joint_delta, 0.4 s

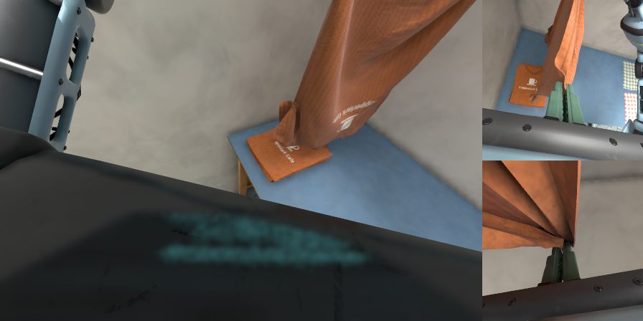R joints 120 34 -73 58 -139 60 -61, 697 -386 1533, 95 -26 -16, 20 13 97, 4. L joints 126 2 -42 55 87 -103 12, 448 -27 1539, 34 -58 -74, -81 -58 9, 4. Torso joints 519. Base. Head 14 54. Camera 78 17 1434, 56 14 -81, 25 -97 0

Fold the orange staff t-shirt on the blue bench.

R500501500500499500501503 L501500500500500499501503 E500499
